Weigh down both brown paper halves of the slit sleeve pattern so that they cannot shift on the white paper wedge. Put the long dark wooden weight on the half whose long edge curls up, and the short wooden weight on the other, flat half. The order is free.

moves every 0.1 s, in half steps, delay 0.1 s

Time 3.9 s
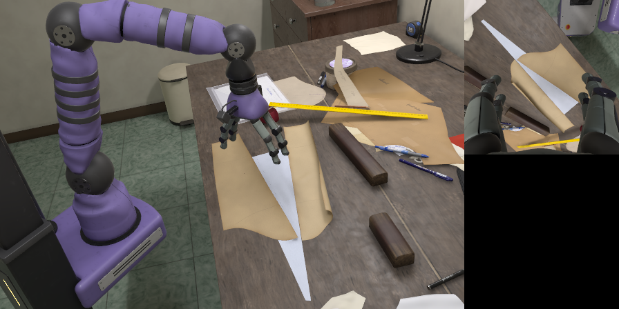C533 R491645477500600500420500560126t518426647i518574647m482574647r482426647e411563482

hold
R505502497500506500500t500506500i500494500m500494500r500506500
R514504493500514500500t500512500i500489500m500489500r500511500
R523508489500522500500t500511500i500489500m500489500r500511500
R529512485501528501500t500509499i500490499m500490499r500510499
R533514484503532500500t500506500i500489500m500489500r500511500
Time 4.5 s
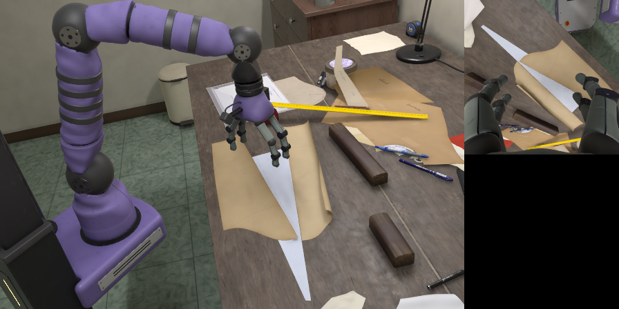C533 R495647475500600500429500570108t518438647i518562647m482562647r482438647e414564481

R536514484501536499500t500505500i500489500m500489500r500511500
R537514482500536500500t500505500i500488500m500488500r500512500
R539516483501534501500t500507500i500489500m500489500r500511500
R537516485503536500500t500508500i500496500m500496500r500504500
R536514484501536499500t500508500i500495500m500495500r500505500
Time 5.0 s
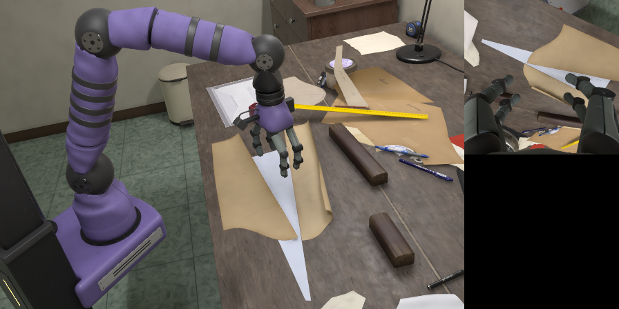C533 R506651470500600502459498591079t518449647i518545647m482545647r482455647e426569479

R534512482501534499500t500509500i500497500m500497500r500503500
R536514484501536499500t500501500i500491499m500491499r500509499
R537514482500536500500t500512499i500475496m500475496r500525496
R536514484500534500500t500501500i500501500m500501500r500499500
R536516484501536499500t500501500
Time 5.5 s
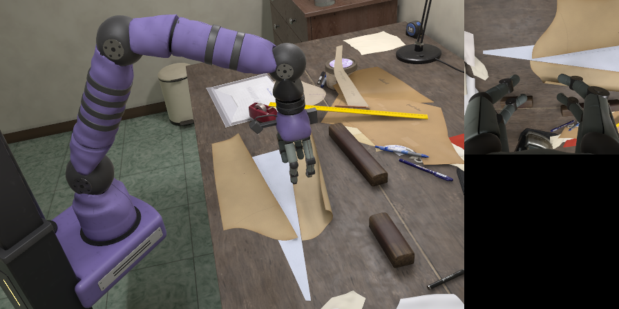C533 R516655466500600503489497599053t518461646i518529645m482529645r482471645e434573478

R536516484501536499500
R537516482501534499500t500499500
R537514482500534497500
R536514484500536497500
R536516484501536499500
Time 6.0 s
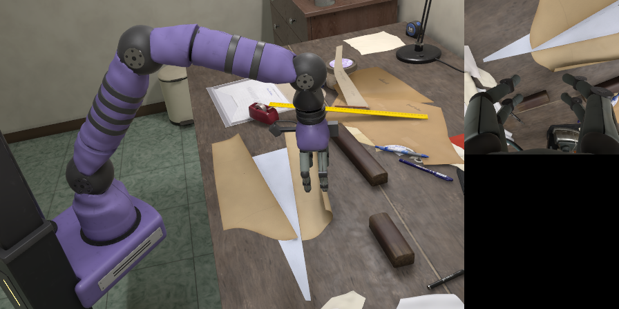C533 R526659461503600503523496597067t518458647i518542647m482542647r482458647e444579477

R536516484501536499500
R537516482501536499500
R536516484501534499500
R536516484499534499500
R536516484499536499500
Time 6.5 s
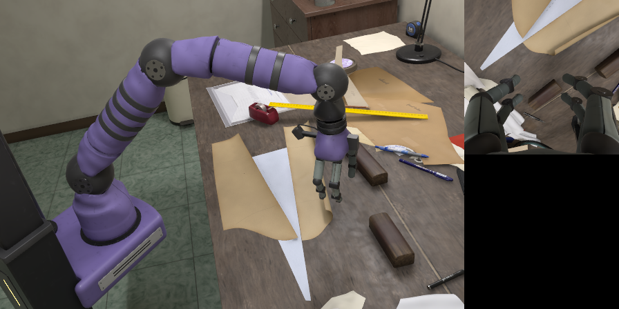C533 R537664456505600502557495582067t518458647i518542647m482542647r482458647e455588476

R536518484501536499500
R537518482501536499500
R536518484500536497500
R536520484500534497500
R537520482500534497500
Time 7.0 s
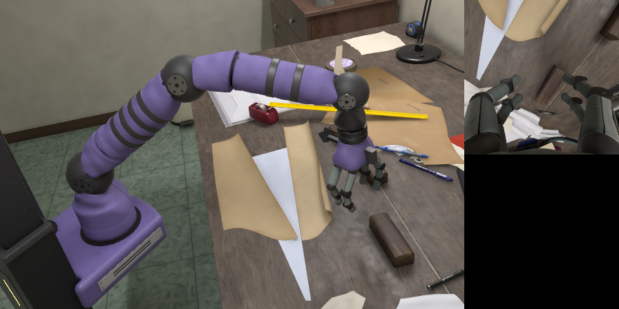C533 R547669451507600501581494558067t518458647i518542647m482542647r482458647e464599475

R537522482500536497500
R536524484499536499500
R536526484500534500500
R536530484501534499500
R532528485500530497500
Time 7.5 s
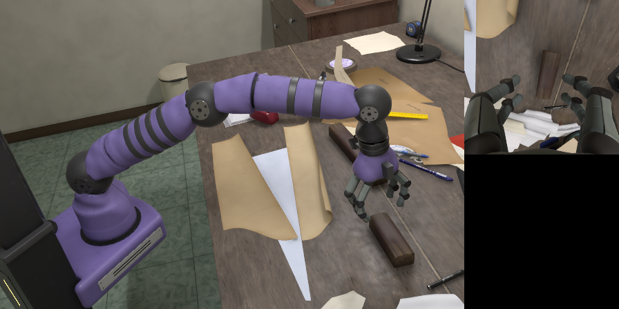C533 R557676447507600498596493527067t518458647i518542647m482542647r482458647e473615471

R523524489499524499500
R514516493499514499500
hold
R501498501
hold
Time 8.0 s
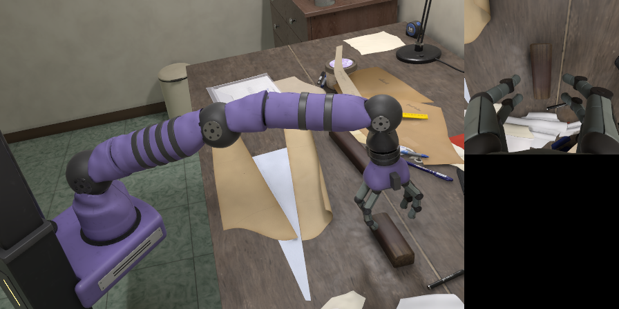C533 R561680445508600496598493516067t518458647i518542647m482542647r482458647e476624469

hold
R500514500
R503534500
R503554500
R503564500
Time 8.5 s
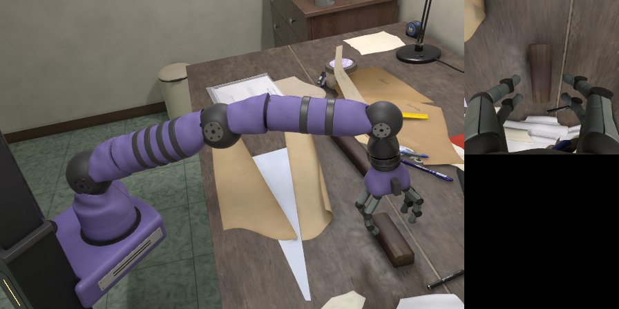C533 R561687445508600497598493516067t518458647i518542647m482542647r482458647e476625469

R503558500499500501500
R503544500
R501526499
R500508500
hold
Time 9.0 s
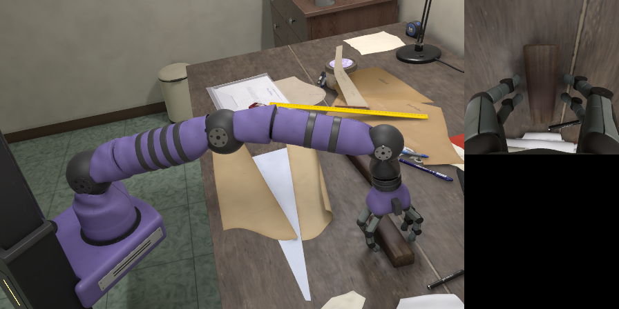C533 R562697445507600496598494516067t518458647i518542647m482542647r482458647e477628470

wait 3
Rt500503500i500497500m500497500r500503500
Rt500505500i500495500m500495500r500505500
Rt500505500i500495500m500495500r500505500
Rt500505500i500495500m500495500r500505500
Rt500505500i500495500m500495500r500505500
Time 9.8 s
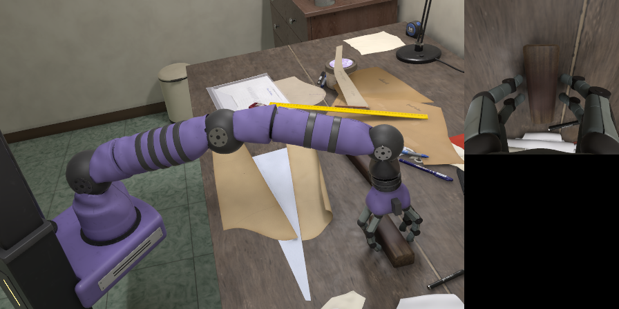C533 R562697445507600496598494516057t518464647i518537647m482537647r482463647e477628470

Rt500505500i500495500m500495500r500505500
Rt500505500i500495500m500495500r500505500
Rt500505500i500495500m500495500r500505500
Rt500505500i500495500m500495500r500505500
Rt500501500i500499500m500495500r500505500
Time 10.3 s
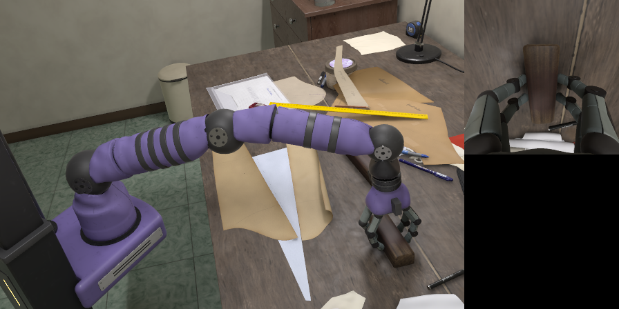C533 R562697445507600496598494516044t518471647i518531647m482530647r482470647e477628470

Rt500501500i500498500m500499500r500501500
Rt500514496i500480495m500481495r500519495
Rt500526490i500464485m500465485r500535485
Rt500533485i500455477m500455477r500544477
R500494500t500532486i500456478m500456478r500543478
R497474500r500542479
R493450502
R482428511
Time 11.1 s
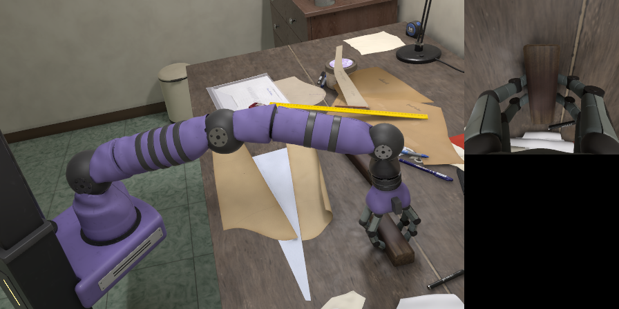C533 R561694445507600496598494516040t518473646i518529646m482528646r482473646e477626470

R468420525
R447432541
R431456554
R423478563
R421492569500498500500
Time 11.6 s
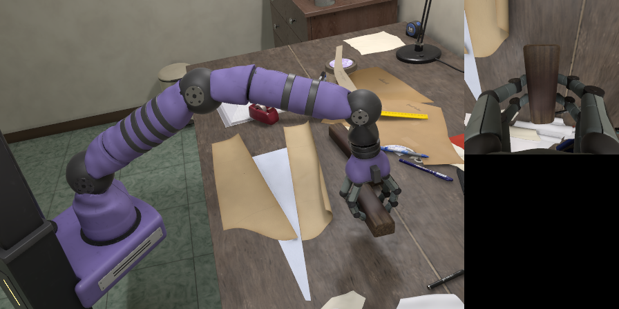C533 R548678455508600496598493516040t518473646i518529646m482528646r482473646e463598482

R419498567
R420498566
R420498566500498503500
R422498567
R420498566
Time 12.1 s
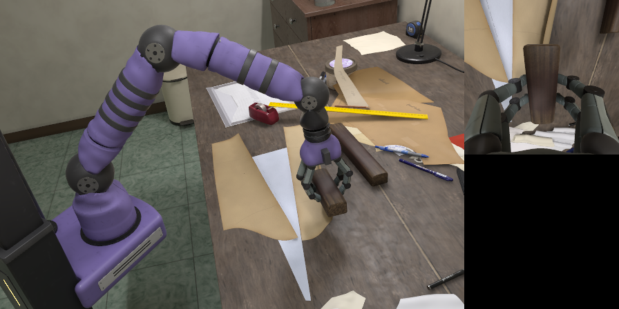C533 R527678474508600496598493518040t518473646i518529646m482528646r482473646e445580493

R420498566
R420498566500498500500
R422498567
R422498567
R422498567501498501500
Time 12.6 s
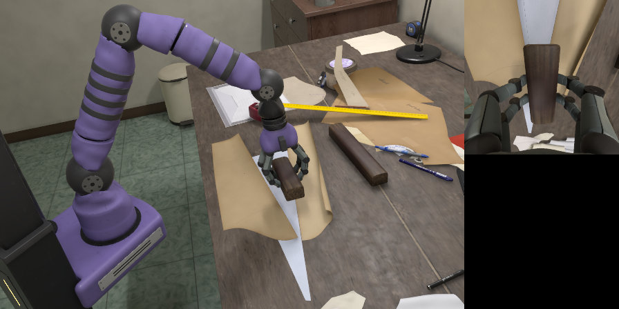C533 R505678492508600496598493519040t518473646i518529646m482528646r482473646e427570498

R420500566
R423504566
R426510563
R433516555499498501500
R454528540
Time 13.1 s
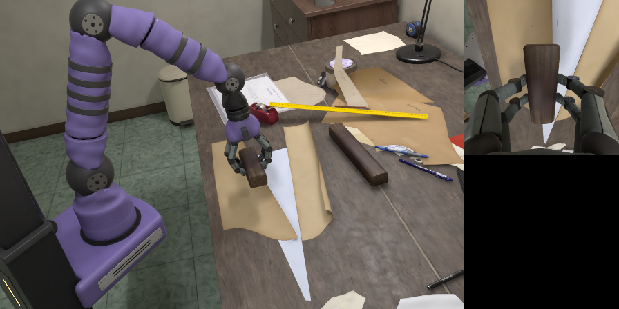C533 R483680510508600496598493520040t518473646i518529646m482528646r482473646e414565499

R476534521
R490522505501500501500
R494504495
R499498499
R500498503
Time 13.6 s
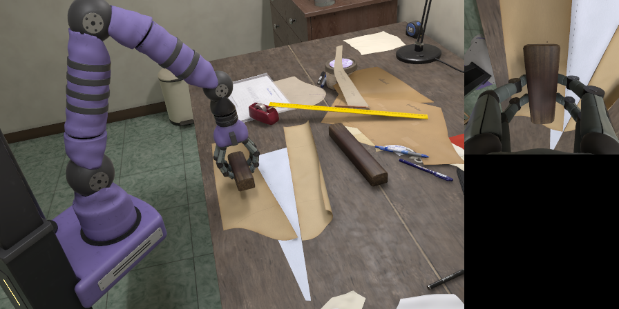C533 R478685513507600496598494521040t518473646i518529646m482528646r482473646e415566500

R502502504
R500520503
R500538500
R501544499
R501538499
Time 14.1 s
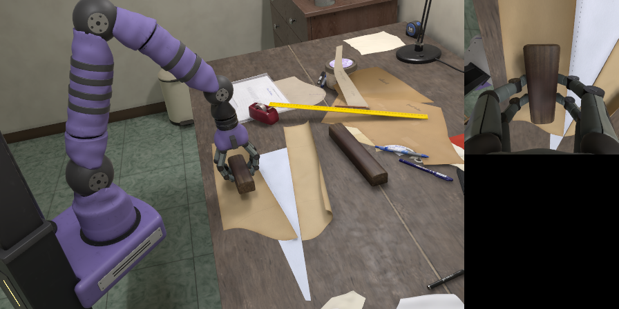C533 R478691515507600496597494521040t518473646i518529646m482528646r482473646e420568504

R499528499
R500518500
R501508499
hold
hold
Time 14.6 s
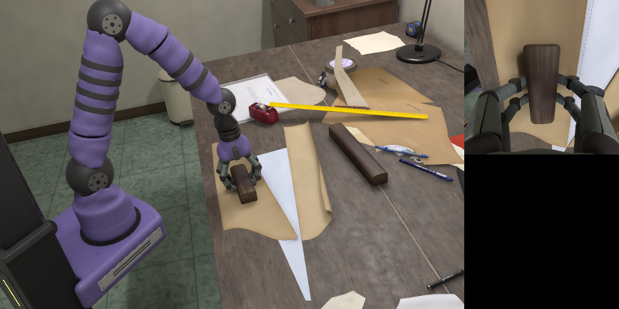C533 R479697514507600496598494521040t518473646i518529646m482528646r482473646e423570506

Rt500530488i500458480m500458480r500540481
Rt500515495i500478493m500478493r500521493
R499498499t500499500i500500501m500500501r500500501
R499496499i500501500m500501500r500499500
R499492499t500499500i500501500m500501500r500499500
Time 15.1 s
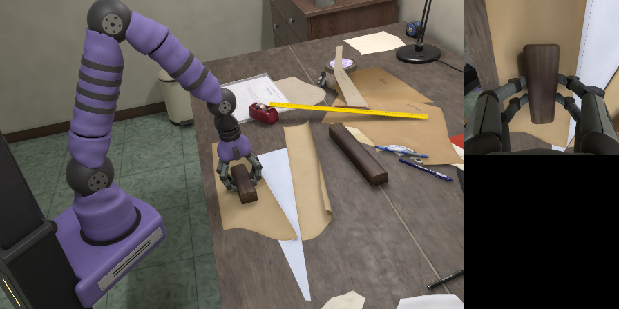C533 R479697514507600496598494521043t518471646i518531647m482530647r482471647e423570505

R500478500t500499499i500501499m500501499r500499499
R501458501t500497500i500502500m500502500r500498500
R503436503t500491500i500509500m500509500r500491500
R513420503t500489500i500510500m500511500r500488500
R539424508501500499500t500491500
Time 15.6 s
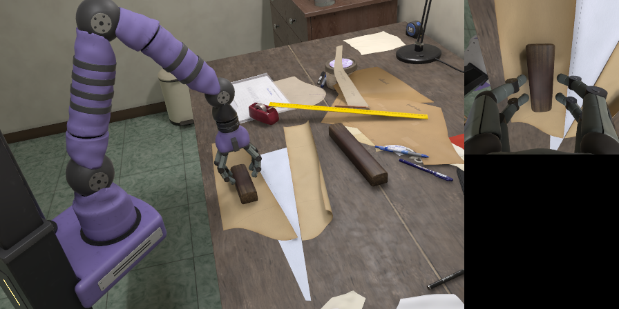C533 R479686515508600496597493521056t518465646i518536647m482536647r482466646e415566501

R567442514m500504500r500495500
R589468520
R599490524501500499500
R601500525503500497500
R601500525504500498500
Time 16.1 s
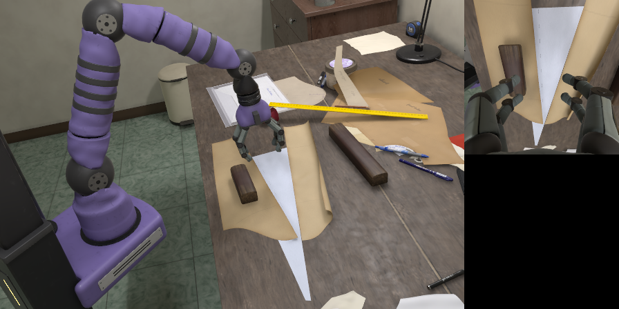C533 R498675519508600497597492521067t518458646i518542646m482542647r482459646e424570504

R602500523504498498500
R601500522503498497500
R602500523
R602500523503500497500
R602504523504500496500
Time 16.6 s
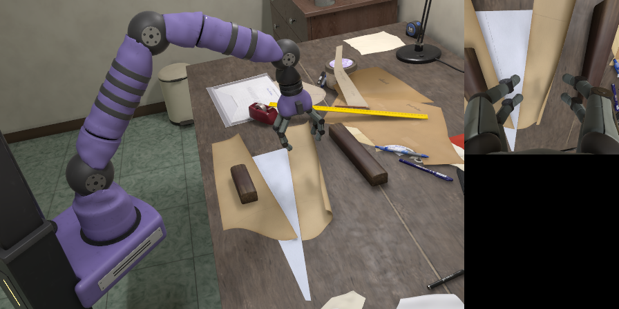C533 R529675527509600500597491522067t518458646i518542646m482542647r482459646e448587512

R599504524
R596508524503498497500
R592512523504498496500
R578514518
R558514513
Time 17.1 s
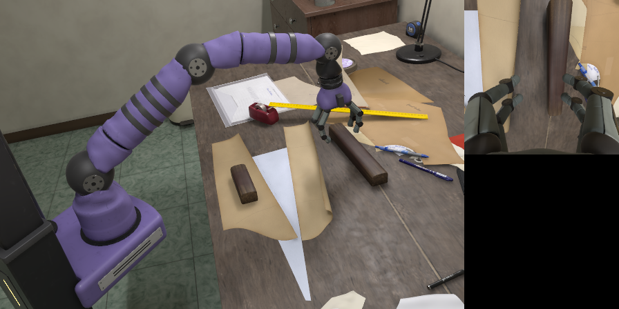C533 R555678533511599502597489522067t518458646i518542646m482542647r482459646e469614513

R533508508
hold
hold
hold
hold
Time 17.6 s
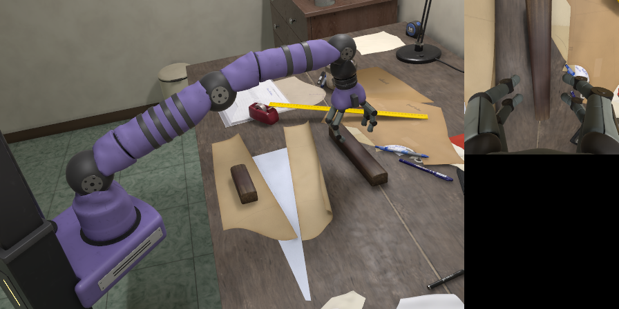C533 R561680534512599503597488522067t518458646i518542646m482542647r482459646e473624512

hold
hold
R500498500
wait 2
R503522500
R507546501
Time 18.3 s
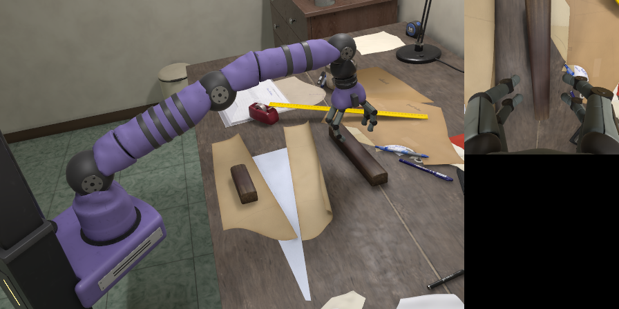C533 R561680534512599503597487522067t518458646i518542646m482542647r482459646e473624512

R506562502
R504564501
R501554501
R501538501
R500518500
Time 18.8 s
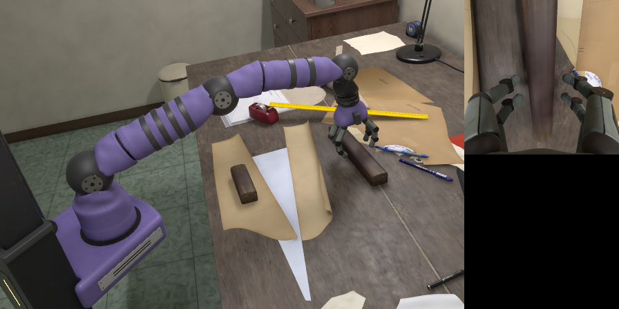C533 R562696535512599503597488522067t518458646i518542646m482542647r482459646e474628513

hold
hold
hold
Rt500503500i500497500m500497500r500503500
Rt500505500i500495500m500495500r500505500
Ri500495500m500495500r500505500
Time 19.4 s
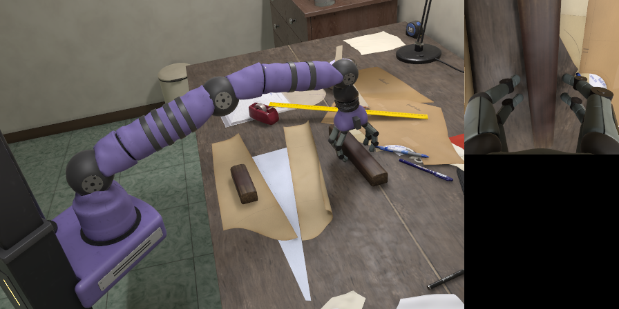C533 R562697535512599503597488522063t518461646i518540646m482540647r482461646e474628513

Rt500505500i500495500m500495500r500505500
Rt500505500i500495500m500495500r500505500
Ri500495500m500495500r500505500
Rt500504500i500495500m500495500r500505500
Rt500504500i500495500m500495500r500505500
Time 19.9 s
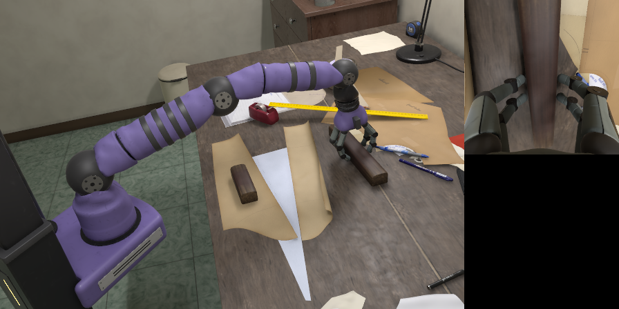C533 R562697535512599503597488522049t518467646i518532646m482532647r482468646e474628513

Rt500504500i500495500m500495500r500505500
Rt500504500i500495500m500495500r500505500
Rt500505499i500492498m500491498r500508498
Rt500517495i500474491m500474491r500526491
Rt500528489i500460482m500459481r500540482
Rt500531487i500456478m500456478r500544478
R499494499i500457480r500543479
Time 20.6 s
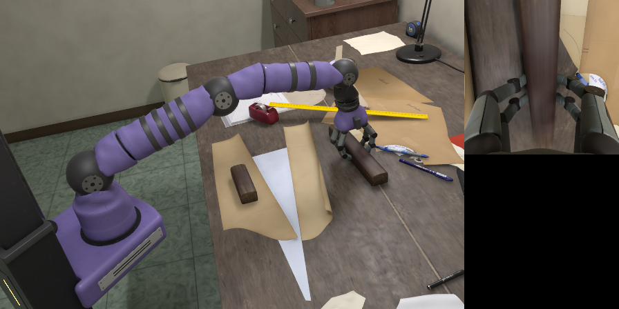C533 R562697535512599503597488522040t518472646i518528646m482528646r482472646e474629513

R497474500i500457479
R493448499m500457479
R479424497501502499500
R460414494500506500500
R436428494500510500500
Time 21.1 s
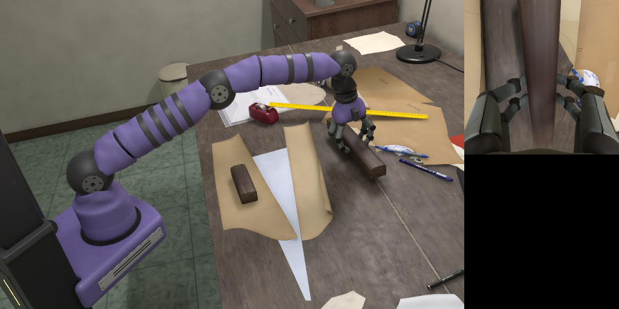C533 R560688534512599503597488522040t518472646i518528646m482528646r482472646e471621513

R417454491500514500500e422382516
R403476489500516500500e415394515
R396490488500518500500e415408508
R394504487499518501500e422424503
R400512489499518501500
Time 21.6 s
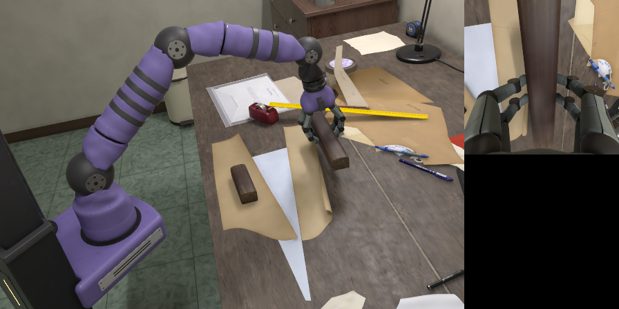C533 R534678531513599501599487507040t518472646i518528646m482528646r482472646e447587516

R426526493499512501500
R459536495499506501500
R486528498
R496510499
hold
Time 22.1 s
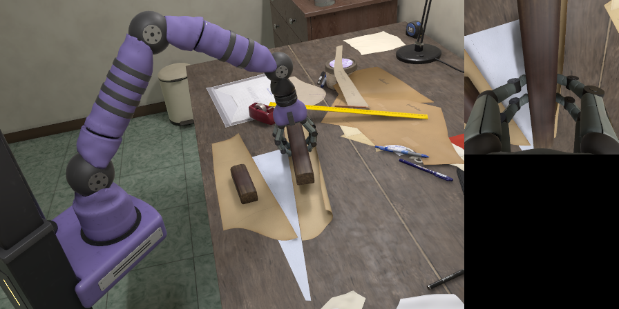C533 R521685530513599499599487499040t518472646i518528646m482528646r482472646e441583516

hold
R499518501500502500500
R499538501
R501544501
R501536499
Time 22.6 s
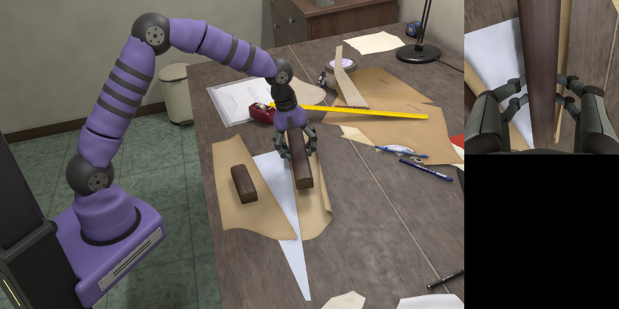C533 R521691530513599499599487498040t518472646i518528646m482528646r482472646e443586518

R499528499
R499518501
hold
R500498500
hold
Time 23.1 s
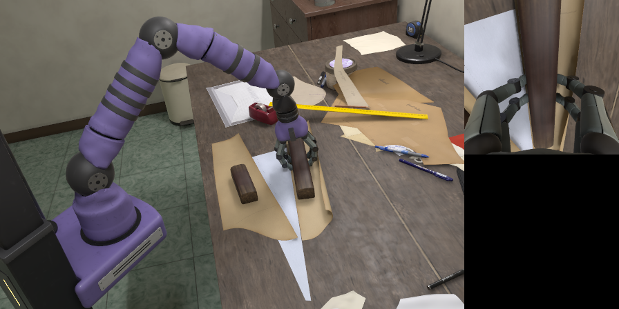C533 R521697530513599499599487498040t518472646i518528646m482528646r482472646e445588519

hold
R500500500t500523492i500467487m500466486r500534486
R500498500t500508498i500488497m500488497r500512497
R500496500t500499500i500500501m500500501r500500501
R499490499t500499500i500501500m500501500r500499500
R499476499t500499500i500501500m500501500r500499500
R499458499t500498500i500501499m500501499r500498499
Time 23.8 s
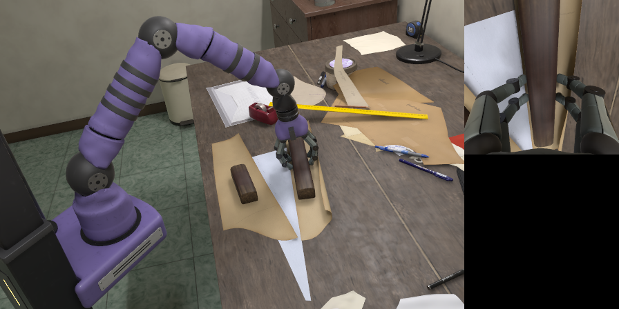C533 R521695530513599499599487498045t518470646i518531647m482531647r482470647e444587518

R500436500t500494500i500505500m500505500r500494500
R500418500t500489500i500511500m500511500r500489500
R500408500t500484500i500516500m500516500r500484500
R500408500t500488501i500513500
R499420499r500492500
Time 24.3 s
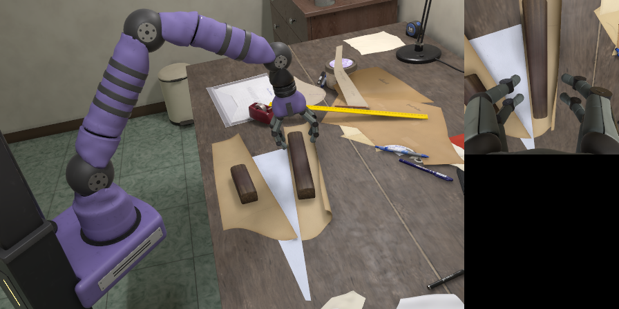C533 R521673530513599499599487498075t518454646i518545646m482545647r482455646e437580514

R499440499
R500470500
Rm500501500
R500500500
hold
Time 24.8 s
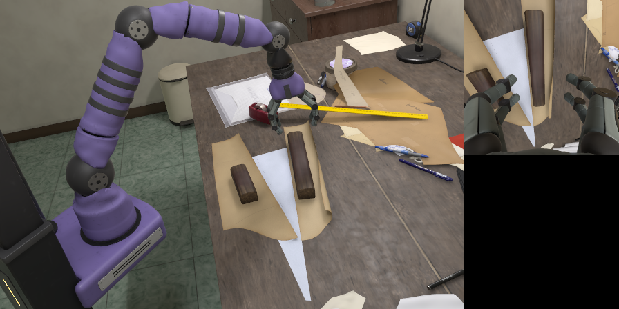C533 R521665530513599499599487498080t518452647i518548646m482548646r482452647e435578513

hold
hold
hold
hold
hold
